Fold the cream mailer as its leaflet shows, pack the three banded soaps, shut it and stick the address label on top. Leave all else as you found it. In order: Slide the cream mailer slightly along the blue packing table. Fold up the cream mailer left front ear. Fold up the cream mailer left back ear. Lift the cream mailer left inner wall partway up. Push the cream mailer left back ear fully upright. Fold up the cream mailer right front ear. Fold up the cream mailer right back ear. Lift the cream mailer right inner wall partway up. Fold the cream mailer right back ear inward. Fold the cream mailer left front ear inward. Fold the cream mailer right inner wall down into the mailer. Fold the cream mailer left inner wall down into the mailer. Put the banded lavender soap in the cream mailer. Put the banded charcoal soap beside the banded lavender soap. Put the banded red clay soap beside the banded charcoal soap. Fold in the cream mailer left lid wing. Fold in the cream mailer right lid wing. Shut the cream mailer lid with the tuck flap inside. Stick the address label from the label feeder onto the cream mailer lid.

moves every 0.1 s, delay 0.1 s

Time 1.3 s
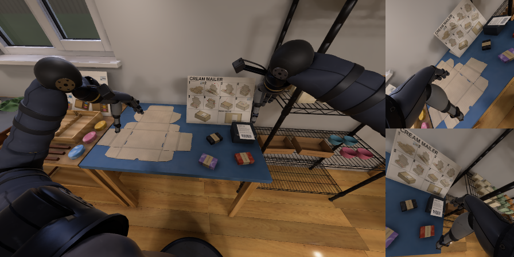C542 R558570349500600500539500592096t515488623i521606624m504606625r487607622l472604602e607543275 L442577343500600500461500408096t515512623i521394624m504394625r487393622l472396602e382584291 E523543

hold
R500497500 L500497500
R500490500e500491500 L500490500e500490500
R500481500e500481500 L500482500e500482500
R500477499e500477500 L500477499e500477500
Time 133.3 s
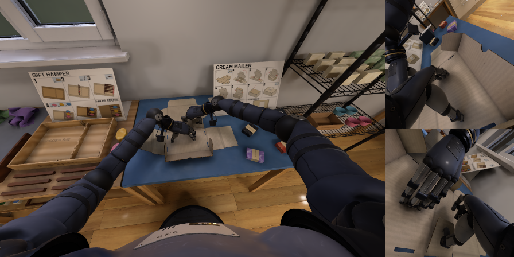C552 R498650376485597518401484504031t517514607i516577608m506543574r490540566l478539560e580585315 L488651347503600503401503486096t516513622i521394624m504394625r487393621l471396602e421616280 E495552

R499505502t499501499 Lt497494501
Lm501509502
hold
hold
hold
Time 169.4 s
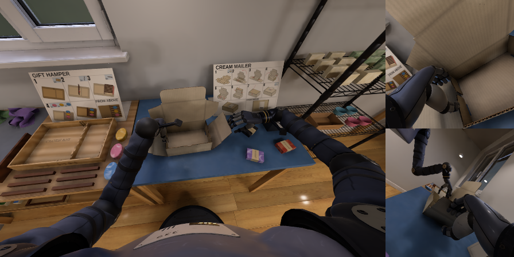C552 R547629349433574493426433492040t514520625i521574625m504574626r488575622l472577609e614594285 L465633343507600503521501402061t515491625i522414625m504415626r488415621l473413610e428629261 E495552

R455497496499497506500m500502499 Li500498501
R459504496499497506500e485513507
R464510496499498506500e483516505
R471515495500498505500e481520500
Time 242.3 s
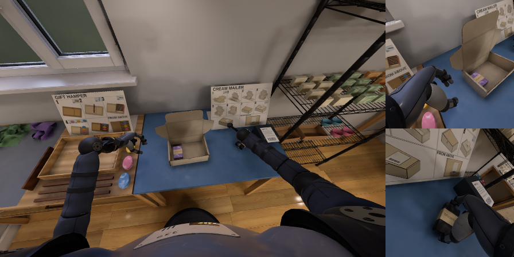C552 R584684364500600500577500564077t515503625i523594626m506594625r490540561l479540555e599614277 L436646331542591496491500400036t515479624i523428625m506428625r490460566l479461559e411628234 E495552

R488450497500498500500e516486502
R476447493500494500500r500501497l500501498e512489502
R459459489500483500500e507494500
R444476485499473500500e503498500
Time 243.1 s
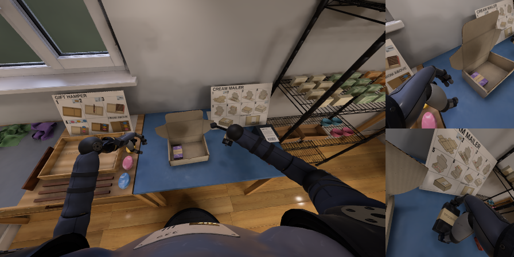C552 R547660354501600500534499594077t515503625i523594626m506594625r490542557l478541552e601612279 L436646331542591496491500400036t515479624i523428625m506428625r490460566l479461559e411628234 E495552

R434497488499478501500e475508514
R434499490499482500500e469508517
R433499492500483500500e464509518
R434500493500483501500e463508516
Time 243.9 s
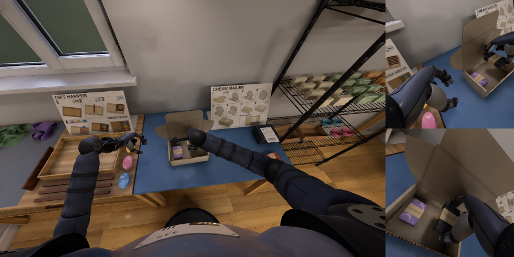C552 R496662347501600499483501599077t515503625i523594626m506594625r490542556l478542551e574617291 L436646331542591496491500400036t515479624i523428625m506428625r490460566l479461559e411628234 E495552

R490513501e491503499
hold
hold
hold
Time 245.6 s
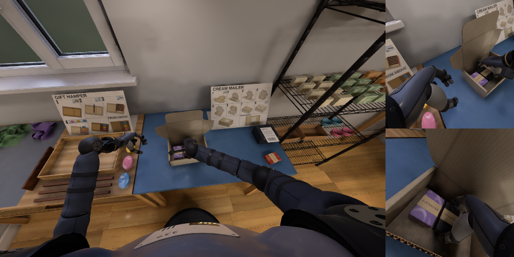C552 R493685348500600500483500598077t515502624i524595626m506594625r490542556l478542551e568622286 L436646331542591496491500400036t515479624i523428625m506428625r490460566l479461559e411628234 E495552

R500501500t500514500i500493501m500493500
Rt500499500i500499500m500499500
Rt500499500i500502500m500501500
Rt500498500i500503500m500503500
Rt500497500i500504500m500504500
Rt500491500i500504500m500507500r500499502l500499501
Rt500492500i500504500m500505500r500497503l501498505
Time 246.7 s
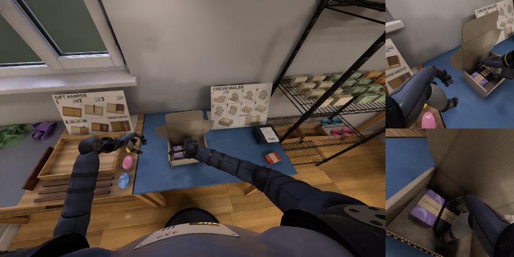C552 R493686348500600500483500598095t515492624i524601626m506601625r490540562l478539556e568622286 L436646331542591496491500400036t515479624i523428625m506428625r490460566l479461559e411628234 E495552

Rr500500502
R500499500r500500502l501500502
Rr500500502l500500501
R501493500r500500502e503497504
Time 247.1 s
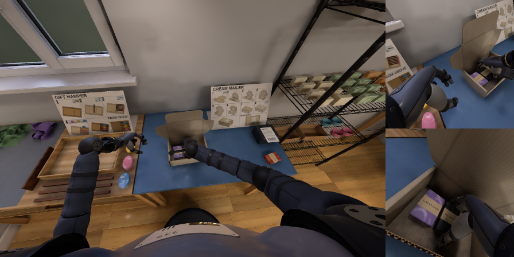C552 R493686348500600500483500598095t515492624i524601626m506601625r490540565l479539559e568622286 L436646331542591496491500400036t515479624i523428625m506428625r490460566l479461559e411628234 E495552

R501484500e506495506
R501473499t500498499i500502499m500502500
R500464496
R509458494499502500500t500499500m500502500
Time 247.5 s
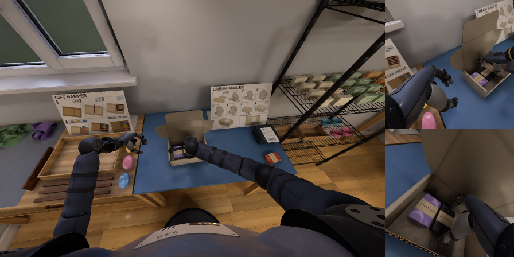C552 R493675347500600501483499599096t515491624i524603625m506603625r490540566l478539560e571620288 L436646331542591496491500400036t515479624i523428625m506428625r490460566l479461559e411628234 E495552

R523455493499506499500i500501500
R540463493499512497500e527493499
R554480494499519495500e528495494
R563494495498523494500e528497488
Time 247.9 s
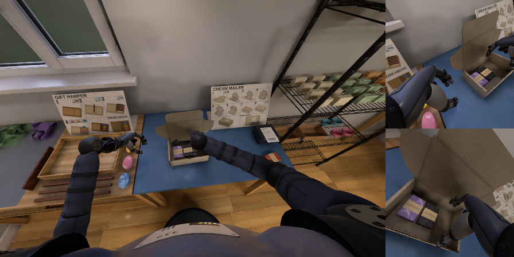C552 R508660344504600500499500600096t515490624i524604625m506603625r490540566l479539560e581618287 L436646331542591496491500400036t515479624i523428625m506428625r490460566l479461559e411628234 E495552

R566499495498524494500e528497485
R566500495498524495500e528496485
R566500496499523495500e528495486
R566500496498523494500e526493486
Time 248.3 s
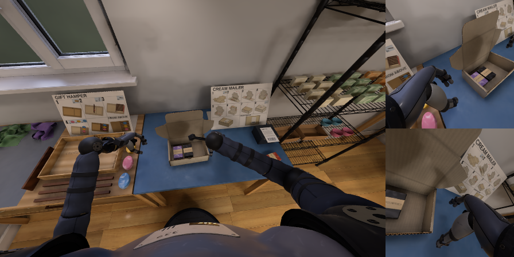C552 R536659343509599495533501594096t515490624i524604625m506603625r490540566l479539560e594616281 L436646331542591496491500400036t515479624i523428625m506428625r490460566l479461559e411628234 E495552

R566501496498523494500e525492486
R566502496498522495500e525490486
R566503496497521495500e525489487
R566504497496520496500
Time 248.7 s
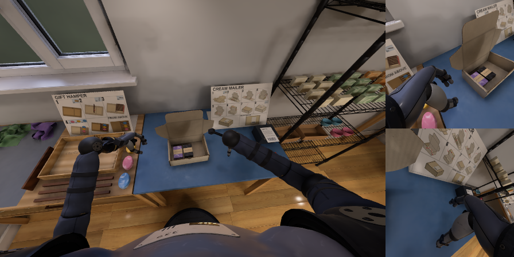C552 R561660341514599489559501581096t515490624i524604625m506603625r490540566l479539560e602613276 L436646331542591496491500400036t515479624i523428625m506428625r490460566l479461559e411628234 E495552

R566505497496519496500
R566506496496518496500
R565506496496518496500
R565505496495518497500e516486494
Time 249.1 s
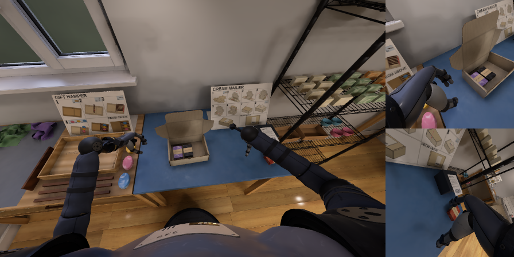C552 R592662339514597478581501559096t515490624i524604625m506603625r490540566l479539560e613607269 L436646331542591496491500400036t515479624i523428625m506428625r490460566l479461559e411628234 E495552

R565505497496519497500e514486497
R561510498496518497500e508490499
R553518497496515497500
R539523498498511497500
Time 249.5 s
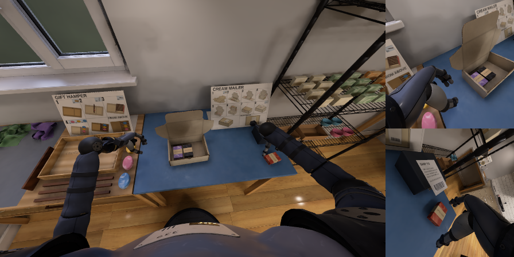C552 R618667337511594469593501536096t515491624i524604625m506603625r490540566l479539560e617603269 L436646331542591496491500400036t515479624i523428625m506428625r490460566l479461559e411628234 E495552

R520527499
R507522500
R501511500
hold
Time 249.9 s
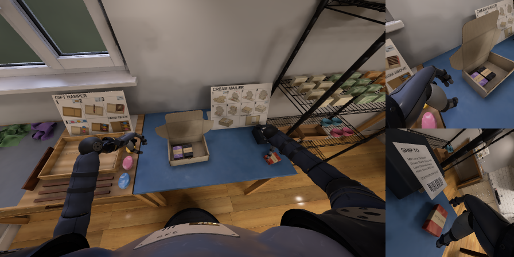C552 R624676337511594468595500532096t515491624i524604625m506603625r490540566l479539560e614605269 L436646331542591496491500400036t515479624i523428625m506428625r490460566l479461559e411628234 E495552

R499500500500500500500
hold
hold
R498509500
R498519499t500502500i500498500
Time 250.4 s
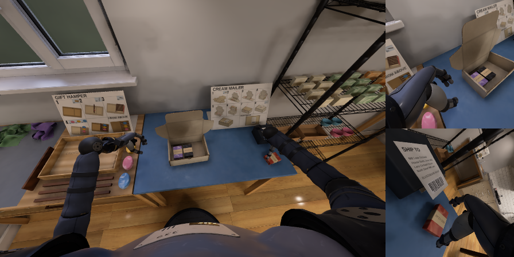C552 R624677337511594468595500532096t515491624i524604625m506603625r490540566l479539560e614606270 L436646331542591496491500400036t515479624i523428625m506428625r490460566l479461559e411628234 E495552

R499522499t500506501i500496501m500497500
R500519500t500504500i500496500
R499514500t500511500i500489500m500489500
R499508500t500510500i500489500m500488500
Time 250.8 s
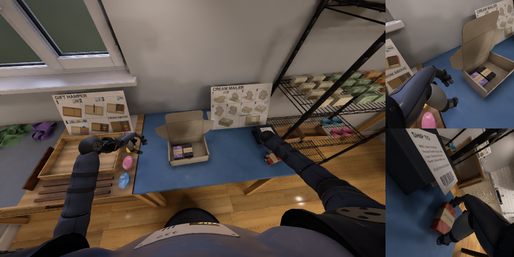C552 R623685337511594467595500532086t515497624i524597625m506599625r490540566l479539560e610609271 L436646331542591496491500400036t515479624i523428625m506428625r490460566l479461559e411628234 E495552

R500504500t500505500i500498500m500489500
Ri500499500m500499500
Rt501514501i500494501m500497500r500500499l500500499
Rt501525500i499488501m500491500r500500497l501500497
Rt502530499i499486501m500487499
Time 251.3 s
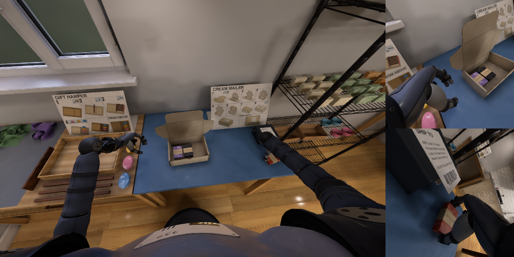C552 R623686337511594468595500532078t515501624i524593625m506594625r490540565l479539558e610610271 L436646331542591496491500400036t515479624i523428625m506428625r490460566l479461559e411628234 E495552

Rr500500497l501501497
R501498500i499485500m500487499r500500497l501501497
R500483500
R498466500r500500497l500500498
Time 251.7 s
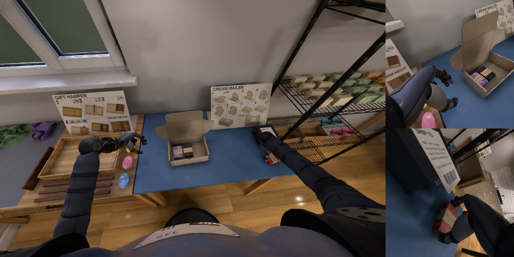C552 R623684337511594468595500532077t515502625i523593625m507593625r490540561l479540555e611609270 L436646331542591496491500400036t515479624i523428625m506428625r490460566l479461559e411628233 E495552

R490452500r500501497l500500498e517484498
R478448500499497500500
R460461502499486500500r500501498l500501498
R444478503500475500500
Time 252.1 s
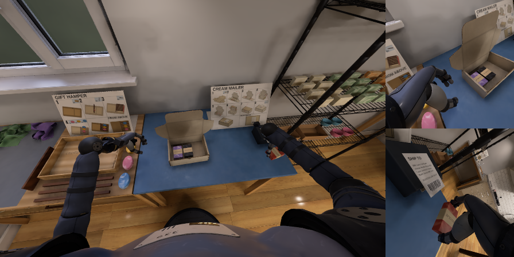C552 R614665337514594469592500540077t515502625i523593625m507593625r490541558l479540553e616603269 L436646331542591496491500400036t515479624i523428625m506428625r490460566l479461559e411628234 E495552

R435491502499471500500
R434495502499473500500t501529498r499501499l500501499
R434496502500475500500e485510512
R434496502500476501500e483510514
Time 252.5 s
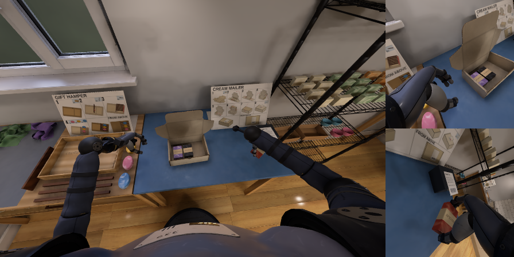C552 R590662338524594475572500569077t515502625i523593625m507593625r490541557l478541551e613606271 L436646331542591496491500400036t515479624i523428625m506428625r490460566l479461559e411628234 E495552

R434496503500476501500r500501499e480511515
R434496503500475501500e477511515
R435496502500474500500e476510516
R435496502500475500500e474509517
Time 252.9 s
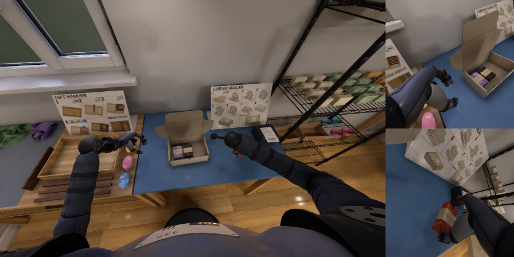C552 R559660340532594487538500593076t515502625i523593625m507593625r490542556l478542551e602611278 L436646331542591496491500400036t515479624i523428625m506428625r490460566l479461559e411628234 E495552

R435497505500476501500e471508518
R436498508500478501500e468507519
R437500511500480500500e464506521
R438500514500482500500e462504521
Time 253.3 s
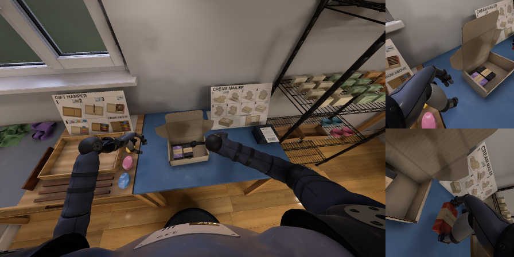C552 R532659343535594498506500600076t515502625i523593625m507593625r490542556l478542551e588615287 L436646331542591496491500400036t515479624i523428625m506428625r490460566l479461559e411628234 E495552

R443503515500482501500e465501518
R450506514500483501500e470500514
R465513511500489501500e476501508
R479517508e482503503
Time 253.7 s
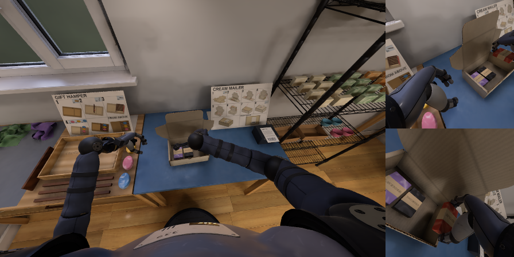C552 R511662349534594505483501599076t515502625i523593625m507593625r490542556l478542551e574615293 L436646331542591496491500400036t515479624i523428625m506428625r490460566l479461559e411628234 E495552

R492512505
R498504502
hold
hold
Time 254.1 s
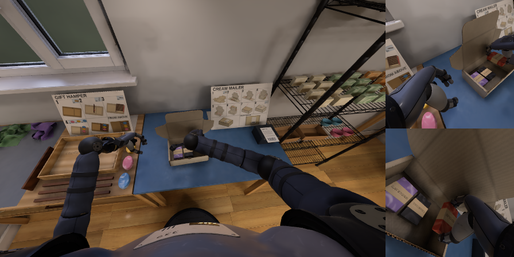C552 R508665350534594506483500599076t515502625i523593625m507593625r490542556l478542551e572616293 L436646331542591496491500400036t515479624i523428625m506428625r490460566l479461559e411628234 E495552

hold
hold
R500512500 L510500515500496496500
R501525500 L518500531500493493500
R501533500 L515500545500493494500
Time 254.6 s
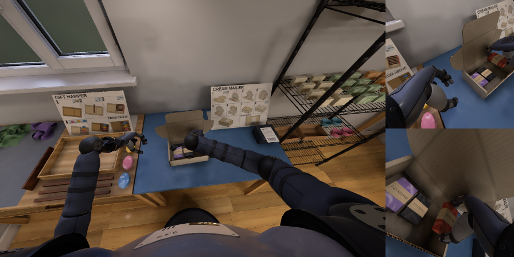C552 R508669351534594506483500599076t515502625i523593625m507593625r490542556l478542551e571617292 L439646336546589498495500400036t515479624i523428625m506428625r490460566l479461559e415630239 E495552

R500534500 L507503551500496496500
R499530499 L507512546500498498500
R500524499 L512522534
R500518499501500500500 L517526517
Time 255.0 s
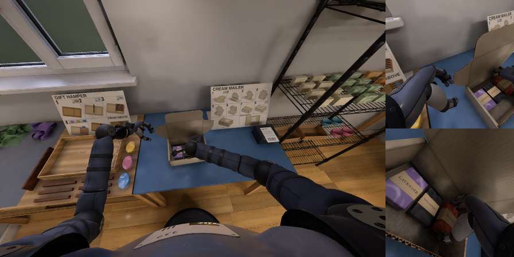C552 R509682350534594505483501599076t515502625i523593625m507593625r490542556l478542551e568620288 L443649354551586500500500400036t515479624i523428625m506428625r490460566l479461559e420628254 E495552

R500514500e496501500 L518523505
R500508500 L512514500
R501507499 L504506500
hold
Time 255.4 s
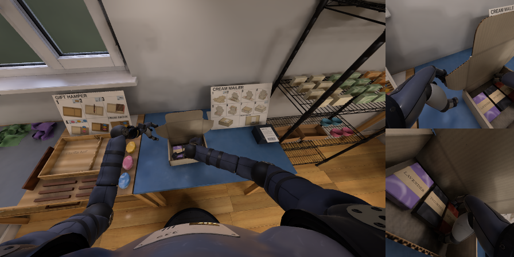C552 R508686351533594507483499599076t513501624i523592625m506593625r490542556l478542551e567620290 L449657358551586500500500400036t515479624i523428625m506428625r490460566l479461559e423629256 E495552

Rt505529499i500487501r500501500
hold
hold
L500501502
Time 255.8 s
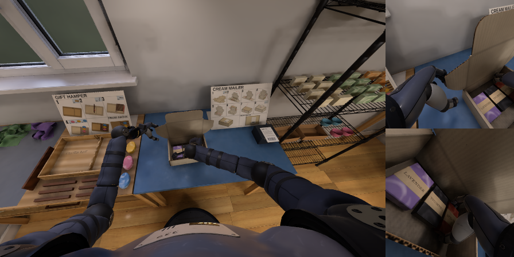C552 R508686351533594507483499599077t513501624i523592625m506593625r490543556l478542551e567620290 L449657358550586501500501400036t515479624i523428625m506428625r490460566l479461559e423629255 E495552

hold
L500501502
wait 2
R502509499 L500501495
R502512499t506530498m499488499 L501501488
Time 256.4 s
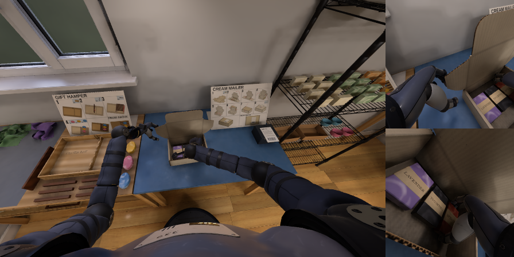C552 R508686351533594507483499599077t513501624i522592625m506593625r490543556l478542551e567620290 L449657358550586501500501400036t515479624i523428625m506428625r490460566l479461559e423629255 E495552

Rt503529498i500487500m500488499 L503502483
L506502482499500500500
L510502483
L514501483500500500500i501501500
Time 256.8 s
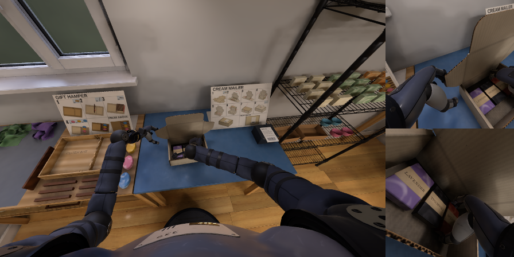C552 R508686352533594508483498599077t512501624i521592625m505592625r490543556l478542551e567620290 L451657351550587500500500400037t515479624i523426625m506428625r490460566l479461559e424631248 E495552

R503511499 L519502485502497499500e508505479
L523503488504494499500i501503500e507505476
L527503492507491498500i501504500e509505475
L529503496509490497500e515505475
